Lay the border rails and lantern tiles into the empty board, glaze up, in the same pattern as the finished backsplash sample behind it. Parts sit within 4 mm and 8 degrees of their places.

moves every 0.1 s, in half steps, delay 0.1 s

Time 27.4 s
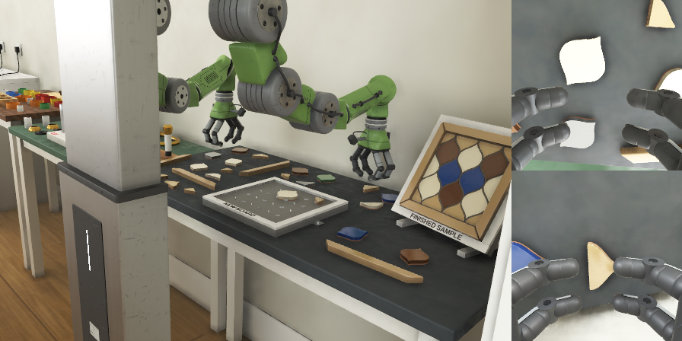C517 R586605592500600500451500587027t518478631i518521630m482521631r482479631e535547535 L475599655499600500431500427047t518532630i518469630m482469630r482531630e440548587

L522514493501536497500e507502503
L520516494502536499500e507504500
L519516492500538500500e508502502
R499498498 L519514492500538500500e509502503
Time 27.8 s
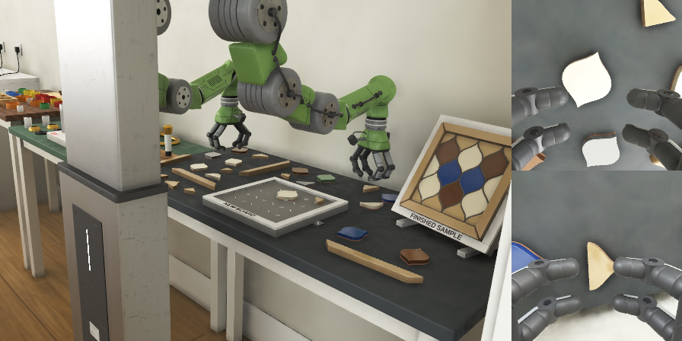C517 R586606592500600500451500587027t518478631i518521630m482521631r482479631e535548534 L480603654500600500414500449047t518532630i518469630m482469630r482531630e442548587

L517512493500536500500e507500503
L514510496502532499500e507500503
L509504496502522499500e504500502
L504502495500514500500e503500501
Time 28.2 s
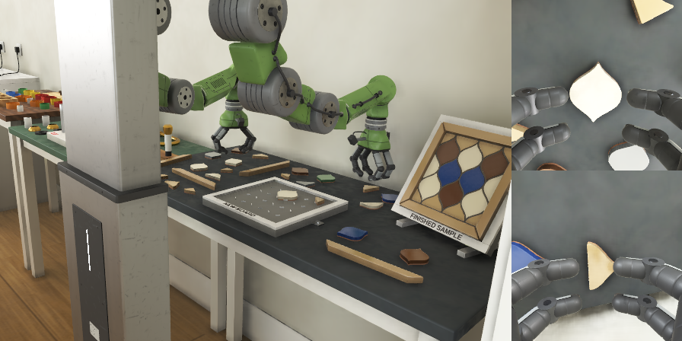C517 R586605592500600500451500587027t518478631i518521630m482521631r482479631e535547535 L483605653500600500404500471047t518532630i518469630m482469630r482531630e443548587

hold
hold
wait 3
L498498497
hold
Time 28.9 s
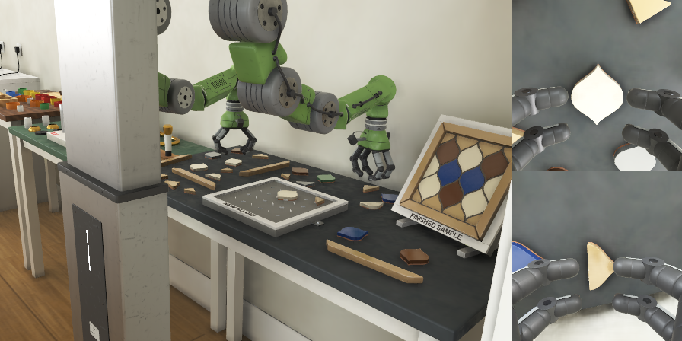C517 R586605592500600500451500587027t518478631i518521630m482521631r482479631e535547535 L484606653500600500403500475047t518532630i518469630m482469630r482531630e443548587

hold
hold
R499504498
R502510499
R502516499 L499498498
